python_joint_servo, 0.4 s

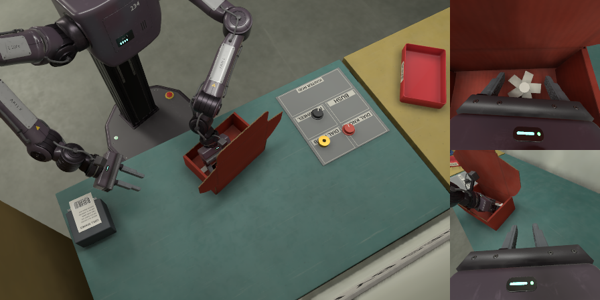R joints -15 137 -31 123 30 9 -75, 503 -312 964, 67 47 -57, 57 -82 0, 32. L joints 78 10 -99 77 -50 -43 -43, 621 -49 803, 65 -8 -76, -13 -99 0, 86. Torso joints 661. Base. Camera 989 -393 2078, -31 28 -91, 70 71 -2
right.servo_j([-0.266, 2.399, -0.533, 2.144, 0.516, 0.153, -1.311])
right.gripper.move(0.032)
left.servo_j([1.364, 0.175, -1.724, 1.349, -0.872, -0.744, -0.744])
left.gripper.move(0.086)
torso.move(0.661)
base.move(0.000, 0.000, 0.000)

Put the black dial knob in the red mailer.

right.servo_j([-0.265, 2.399, -0.534, 2.144, 0.517, 0.154, -1.312])
left.servo_j([1.427, 0.200, -1.664, 1.434, -1.016, -0.739, -0.651])
